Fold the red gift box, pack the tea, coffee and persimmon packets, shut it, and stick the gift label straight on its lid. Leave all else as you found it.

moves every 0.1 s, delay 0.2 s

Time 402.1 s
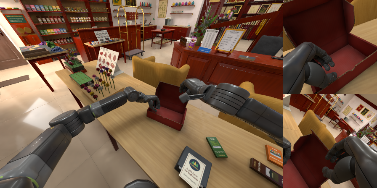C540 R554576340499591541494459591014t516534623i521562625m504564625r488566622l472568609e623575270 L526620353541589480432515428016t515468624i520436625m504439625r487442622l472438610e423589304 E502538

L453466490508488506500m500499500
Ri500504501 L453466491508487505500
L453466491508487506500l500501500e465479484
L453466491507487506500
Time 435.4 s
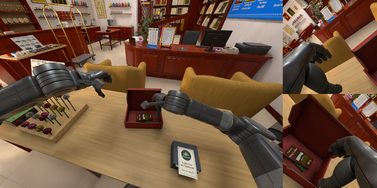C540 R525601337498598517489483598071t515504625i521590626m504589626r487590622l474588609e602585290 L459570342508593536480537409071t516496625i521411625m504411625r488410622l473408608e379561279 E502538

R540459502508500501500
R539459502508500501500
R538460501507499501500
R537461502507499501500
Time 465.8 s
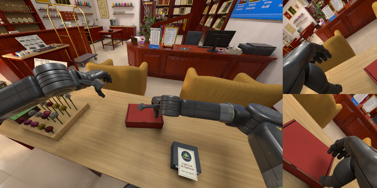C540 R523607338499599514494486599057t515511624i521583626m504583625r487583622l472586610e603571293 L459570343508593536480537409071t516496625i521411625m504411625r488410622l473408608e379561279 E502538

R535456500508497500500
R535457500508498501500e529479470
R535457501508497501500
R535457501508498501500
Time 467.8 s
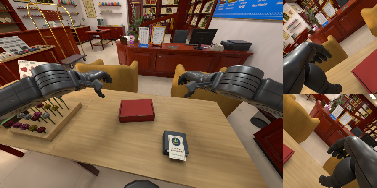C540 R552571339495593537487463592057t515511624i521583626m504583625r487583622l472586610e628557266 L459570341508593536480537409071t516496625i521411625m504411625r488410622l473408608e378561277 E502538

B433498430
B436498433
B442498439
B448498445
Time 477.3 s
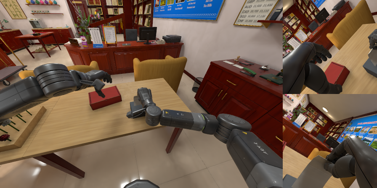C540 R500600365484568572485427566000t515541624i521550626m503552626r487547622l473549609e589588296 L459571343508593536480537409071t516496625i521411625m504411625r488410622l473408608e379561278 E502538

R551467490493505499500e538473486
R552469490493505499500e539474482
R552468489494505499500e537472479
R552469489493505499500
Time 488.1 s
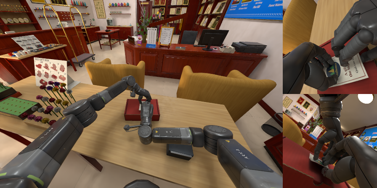C540 R507626359506564576506424564018t516529624i521562626m503562625r487559622l473562609e580601292 L508630374501600501401501485026t516473624i521433625m504432625r488430622l473428609e440579310 E502538

Rt499499500
Rt499500500
R499498495
R500499491t499501500
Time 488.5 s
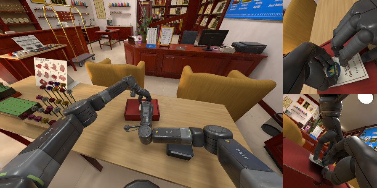C540 R507626359506564576506423564020t515527624i521562626m503562625r487562622l473565609e580601292 L508630374501600501401501485026t515473624i521433625m504432625r488430622l473428609e440579310 E502538

R500499488t500503501e502499500
R500499488t500504501
R500499488
R500500487t500502500
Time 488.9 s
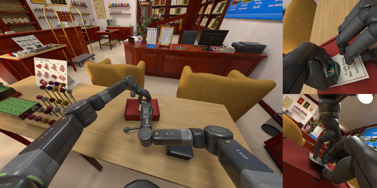C540 R507626356506564576506423564018t515529624i521562626m503562625r487563622l473565609e580602292 L508630374501600501401501485026t515473624i521433625m504432625r488430622l473428609e440580310 E502538

R500500487
R500499487
R500499487
R500499487
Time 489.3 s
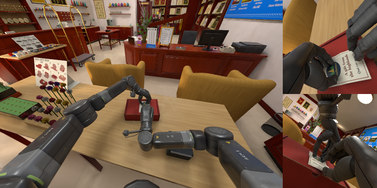C540 R507626351506564576506424564016t515532625i521562626m503562625r487563622l473565609e581602291 L508630374501600501401501485026t515473624i521433625m504432625r488430622l473428609e440580310 E502538

R499499490
hold
R500500498
hold
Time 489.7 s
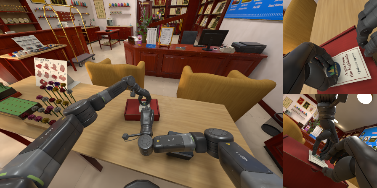C540 R507626347506564576506423564015t515532625i521562626m503562625r487563622l473565609e581604290 L508630374501600501401501485026t515473624i521433625m504432625r488430622l473428609e440580310 E502538

hold
R508479499494498500500e513485505 L498497496
R519462499487496500500e528472507 L498490491
R535456503485494499500e548462501 L499489483
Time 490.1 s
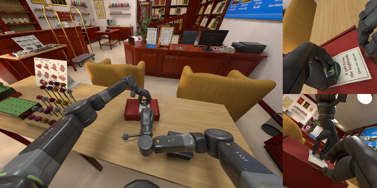C540 R507626347506565576505424565015t515532625i521562626m503562625r487563622l473565609e581604290 L508630374501600501401501485026t515473624i521433625m504432625r488430622l473428609e440580310 E502538

R547469505486491499500e560461488 L500494477t500502500i500499500m500499500
R553475508488490499500e565459477 L500504481
R555477510489489499500e563457469 L500510489
R554478511489489499500e556458464 L500508496
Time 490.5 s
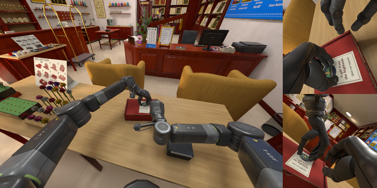C540 R521613347500578562498438578015t515532625i521562626m503562625r487563622l473565609e597591289 L508627367500600501401500485030t515476624i521431625m504430625r488430622l473428609e433580309 E502538

R554479511488489499500e550457461 L499503498
R553478510488490499500e541459461 L499494495
R550478510489491500500e532465463 L499489489i500499500
R533485506493494500500e518479476 L499490482
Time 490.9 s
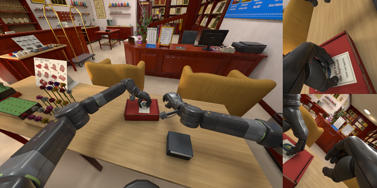C540 R542605351493587549485451586015t515532625i521562626m503562625r487563622l473565609e620575276 L508630366500600500401500485031t515477624i521431625m504430625r488430622l473428609e431582308 E502538

Re507492490 L498497479
R499499499 L498506484
R498499500500500500500 L498509493
L499508498
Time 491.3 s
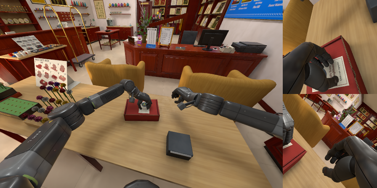C540 R553601353490591541479458588015t515532625i521562626m503562625r487563622l473565609e628566266 L507628360499600500401500485032t515477624i521430625m504430625r488430622l473428609e426582308 E502538

L500499499
L498478498
L494458498501498499500e489479504
L481452496502492497500
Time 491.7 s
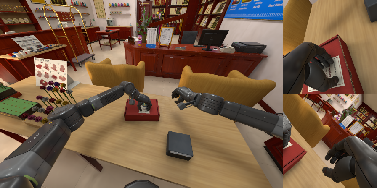C540 R553601353490591541479458588015t515532625i521562626m503562625r487563622l473565609e628566266 L507630359499600500401500485032t515477624i521430625m504430625r488430622l473428609e425583307 E502538

L468461493502487496500
L458472492502483495500
L455477492503482494500
L455481491503481494500
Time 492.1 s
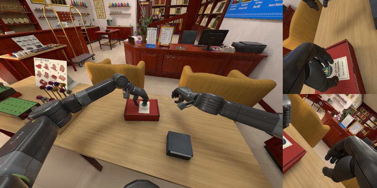C540 R553601353490591541479458588015t515532625i521562626m503562625r487563622l473565609e628566266 L499613357503600503404504473032t515477624i521430625m504430625r488430622l473428609e415576305 E502538

L455482491503481494500
L455483490503481494500e458492469
L455482491504481494500
L455482491504481495500
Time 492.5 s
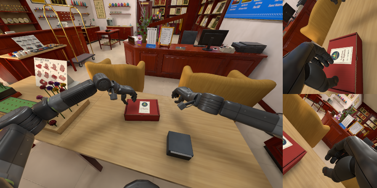C540 R553600353490591541479458588015t515532625i521562626m503562625r487563622l473565609e628566266 L482606355510599509415513450032t515477624i521430625m504430625r488430622l473428609e397575295 E502538

L456481491503481495500
L456482491503481495500
L459483491503483495500
L472488494502488496500
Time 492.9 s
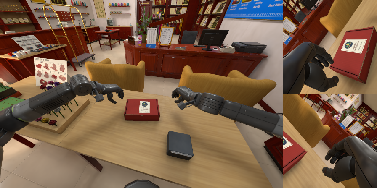C540 R554600353490591541479458588015t515532625i521562626m503562625r487563622l473565609e628566266 L465599352514598517432522430032t515477624i521430625m504430625r488430622l473428609e382571282 E502538

hold
hold
hold
hold
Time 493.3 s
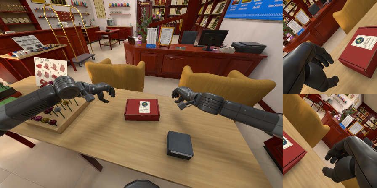C540 R554600353490591541479458588015t515532625i521562626m503562625r487563622l473565609e629566266 L456595351516596521443527422032t515477624i521430625m504430625r488430622l473428609e375569272 E502538

hold
L499499499
hold
hold
hold
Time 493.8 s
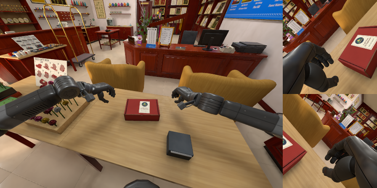C540 R554600353490591541479458588015t515532625i521562626m503562625r487563622l473565609e628566266 L456595351516597521443526422032t515477624i521430625m504430625r488430622l473428609e375569272 E502538

R497481489497503500500t500498500i500502500m501502500r500502500l500502500 L504484492499493501500t500502500i500498500m500497500r500497500l500497500
R494462479493505499500t500492500i500508500m501508500r500508500l500508500 L508468484498486501500
R492449472491507498500t500490500i500510500m500510500r500510500l500509500e495471510 L511455479498482501500i500498500
R493451472490507498500l500508500e493470512 L510457479497481501500
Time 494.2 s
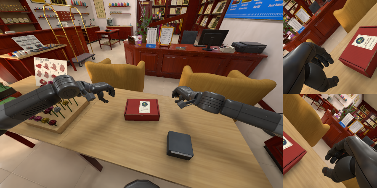C540 R553596351491592539481460590018t515531625i521563626m504563625r487564622l473566609e628565266 L457592349514597521447525419034t515477624i521429625m504429625r488428622l473426609e375569272 E502538

R492451473490507498500e492469513 L510457480497481502500
R492451473490506499500m500501500 L511459480496482502500
R492450473490507498500 L511457481497482501500
R493454474490507498500 L510460481497483501500e523470526
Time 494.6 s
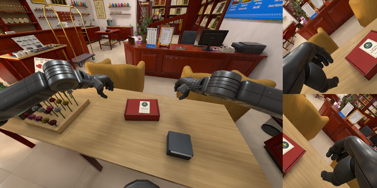C540 R550578341496596528489472595036t515522625i521572626m504572625r487573622l473575609e627554270 L460576342507598520469521407036t515478624i521428625m504427625r488427622l473425609e379563280 E502538

R495469482 L507473487498489501500
L503488494498495501500
R499497498499500500500
hold
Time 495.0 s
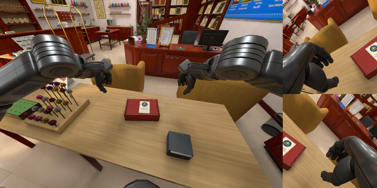C540 R548563332499598518495482598036t515521625i521572626m504572625r487573622l473575609e622544275 L463563336503598518487518403036t515478624i521428625m504427625r488427622l473425609e387552289 E502538

hold
B499502500
B495510499
L499499498 B488521498
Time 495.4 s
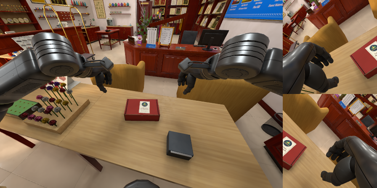C540 R548563332499598517495482598036t515521625i521572626m504572625r487573622l473575609e622543275 L463563336502598517488517402036t515478624i521428625m504427625r488427622l473425609e387552289 E502538

B482532496
B477541496
B472549495
B469554494
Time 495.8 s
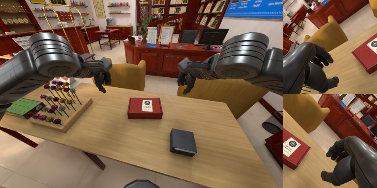C540 R547563331499598517495483598036t515521625i521572626m504572625r487573622l473575609e622543276 L462563335502598517488517402036t515478624i521428625m504427625r488427622l473425609e387552289 E502538

B467558493
B467559494
B467558494
B469555494
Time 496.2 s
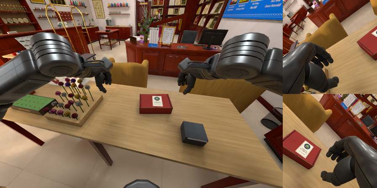C540 R548563332499598518495482598036t515521625i521572626m504572625r487573622l473575609e624543277 L463563335502598517488517402036t515478624i521428625m504427625r488427622l473425609e390552291 E502538

B471550495
B476542496
B481533497
B487523497
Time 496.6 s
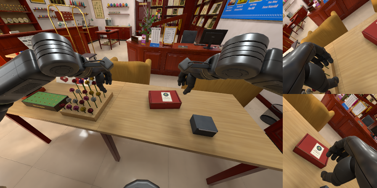C540 R548563332500598518495482598036t515521625i521572626m504572625r487573622l473575609e625543277 L463563336503598517488518402036t515478624i521428625m504427625r488427622l473425609e391552291 E502538

B494511498
B499505499
B501506500
B501512499
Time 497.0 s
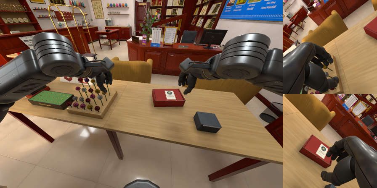C539 R549563332500598518495482598036t515521625i521572626m504572625r487573622l473575609e623543275 L464563336503598518488518402036t515478624i521428625m504427625r488427622l473425609e389552291 E502538

B502519498
B503525497
B503532497
B504537496
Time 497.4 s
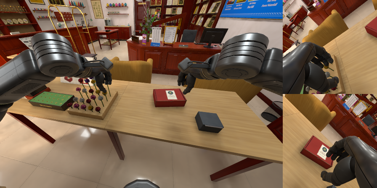C540 R547563332499598518495482598036t515521625i521572626m504572625r487573622l473575609e621543275 L462563336502598517488517402036t515478624i521428625m504427625r488427622l473425609e387552289 E502538

B505542495
B506548494
B506552494
B506556494
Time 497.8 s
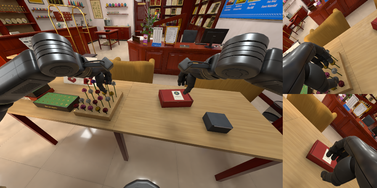C540 R548563332499598518495482598036t515521625i521572626m504572625r487573622l473575609e623543275 L463563335502598517488517402036t515478624i521428625m504427625r488427622l473425609e389552289 E502538

B507561494
B507564493
B507567492
B507568492
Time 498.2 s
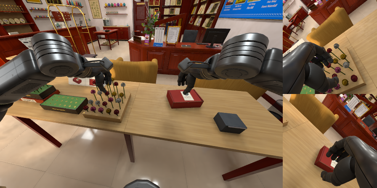C540 R548563332499598518495482598036t515521625i521572626m504572625r487573622l473575609e624543275 L463563336502598517488517402036t515478624i521428625m504427625r488427622l473425609e390552289 E502538

B508570492
B509572492
B509572492
B508572492
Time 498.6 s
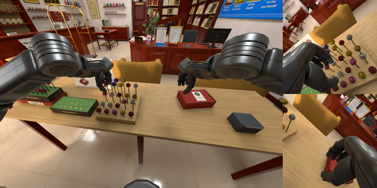C540 R548563332499598518495482598036t515521625i521572626m504572625r487573622l473575609e625543275 L463563336502598517488517402036t515478624i521428625m504427625r488427622l473425609e391552289 E502538

B508572492
B508571492
B508570493
B508569493
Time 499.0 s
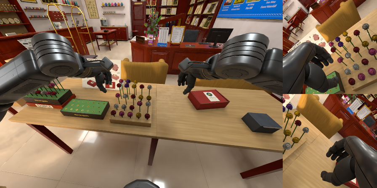C540 R548563332499598517495482598036t515521625i521572626m504572625r487573622l473575609e625543275 L463563335502598517488517402036t515478624i521428625m504427625r488427622l473425609e391552288 E502538

B507565493
B507562493
B506559493
B506554494
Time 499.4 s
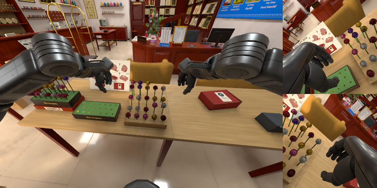C540 R548563332499598517495483598036t515521625i521572626m504572625r487573622l473575609e625543275 L463563335502598517488517402036t515478624i521428625m504427625r488427622l473425609e391552288 E502538

B506549494
B505544495
B504540496
B504534496
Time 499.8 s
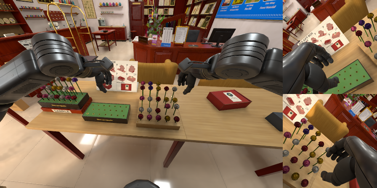C540 R548563332499598518495482598036t515521625i521572626m504572625r487573622l473575609e625543275 L463563335503598517488517402036t515478624i521428625m504427625r488427622l473425609e390552289 E502538

B503529497
B502523497
B502517498
B502509499
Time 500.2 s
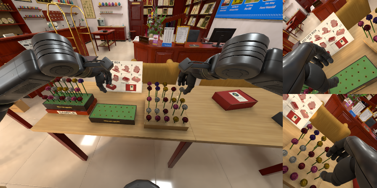C540 R548563332499598517495483598036t515521625i521572626m504572625r487573622l473575609e623543275 L463563335502598517488517402036t515478624i521428625m504427625r488427622l473425609e389552289 E502538

B501504500
B505504500
B512509499
B521516498
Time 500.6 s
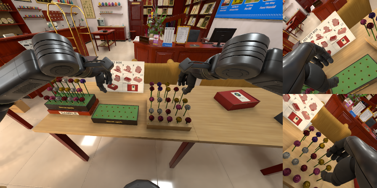C540 R548563332499598517495483598036t515521625i521572626m504572625r487573622l473575609e622543275 L463563335502598517488517402036t515478624i521428625m504427625r488427622l473425609e388552289 E502538

L496501504500500500500 B530523498
B538529498
B545534497
L499501502 B549537496
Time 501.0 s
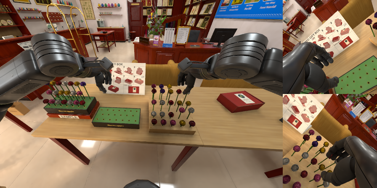C539 R547563332499598518495482598036t515521625i521572626m504572625r487573622l473575609e622543275 L462563336502598518488518402036t515478624i521428625m504427625r488427622l473425609e388552288 E502538

B553540496
B557543496
B557543496
B557543496
